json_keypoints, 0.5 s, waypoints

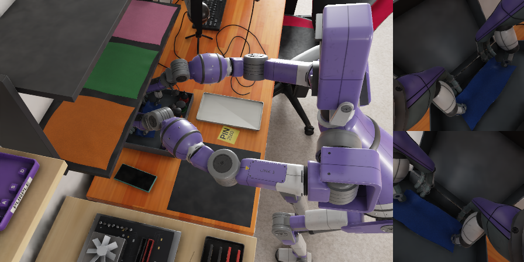R 769 -166 26, 13 4 -99, 99 11 14, 28, tips 15 26 124, 21 68 125, 4 69 125, -13 69 122. L 768 -23 26, 13 -6 -99, -96 26 -14, 30, tips 15 -25 124, 21 -69 125, 4 -70 125, -12 -70 121. Base. Camera 363 683 1128, 14 -56 -82, -97 -23 -1
{"right": {"points": [753.2, -171.1, 144.4, 745.5, -168.7, 22.3, 792.6, -163.7, 28.8], "thumb": [14.9, 26.1, 124.0], "index": [21.0, 68.4, 125.1], "middle": [4.1, 69.2, 125.2], "ring": [-12.5, 69.2, 121.8]}, "left": {"points": [753.0, -15.6, 144.7, 744.5, -16.6, 22.4, 792.2, -29.5, 29.4], "thumb": [15.1, -24.5, 124.4], "index": [21.0, -69.2, 125.4], "middle": [3.9, -69.8, 125.2], "ring": [-12.3, -70.1, 121.2]}, "base": [0.0, 0.0, 0.000]}

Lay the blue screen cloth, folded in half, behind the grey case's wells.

{"right": {"points": [754.5, -171.1, 156.8, 744.5, -169.0, 34.7, 793.6, -163.7, 40.9], "thumb": [14.9, 24.3, 124.2], "index": [21.0, 69.2, 125.3], "middle": [4.1, 69.2, 125.7], "ring": [-12.5, 70.0, 121.8]}, "left": {"points": [755.6, -16.5, 157.5, 744.5, -16.5, 35.3, 794.0, -29.9, 41.7], "thumb": [15.7, -23.1, 125.0], "index": [21.0, -69.5, 125.3], "middle": [3.9, -69.6, 125.1], "ring": [-12.4, -70.9, 121.1]}, "base": [0.0, -0.3, 0.000]}
